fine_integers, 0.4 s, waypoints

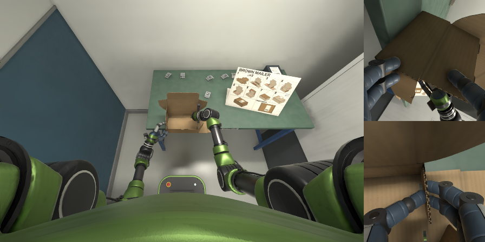R 590 -118 50, 47 -9 -88, -1 -100 10, 0, tips 0 -4 140, 12 9 146, -12 8 146. L 483 123 79, 78 -56 -28, 38 7 92, 64, tips 0 41 145, 12 -40 146, -12 -41 146. Base. Head 0 62. Camera 93 2 913, 47 0 -88, 0 -100 0
58980,-11753,4967,29546,253,7427,0,0,-427,13989,1152,851,14605,-1151,831,14645,48253,12328,7917,15400,10833,4574,6445,0,4084,14529,1152,-4014,14631,-1152,-4129,14646,0,0,0,5,10816

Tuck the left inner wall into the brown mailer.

58362,-11871,3246,29714,289,7047,0,0,1673,12803,1151,-1479,13449,-1151,-1555,13397,48566,11239,8380,17801,9132,5212,7623,0,4789,14529,1151,-4539,14630,-1152,-4610,14638,9,-3,-1,2,10817
